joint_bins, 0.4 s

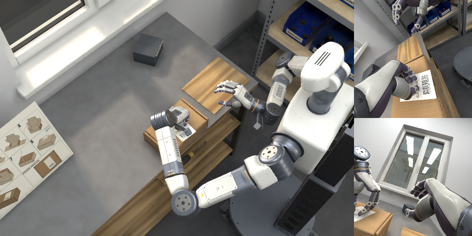R joints 38 26 -93 136 117 93 -90, 410 5 980, 86 28 -44, 48 -13 87, 45, tips 15 17 124, 21 77 126, 4 77 125, -12 77 122, -27 79 109. L joints 50 50 -51 103 96 -76 -45, 485 166 888, -4 -3 -100, -5 100 -3, 15, tips 15 -32 124, 21 -62 125, 4 -62 125, -13 -63 122, -28 -64 109. Torso joints 659. Base. Camera 8 929 2538, 27 -41 -87, -82 -57 1

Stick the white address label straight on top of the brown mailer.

128 128 127 129 127 129 127 120 128 128 128 128 128 128 128 128 128 128 128 128 128 128 128 129 133 131 137 131 126 134 42 128 128 128 128 128 128 128 128 128 128 128 128 128 128 128 128 128 128 128
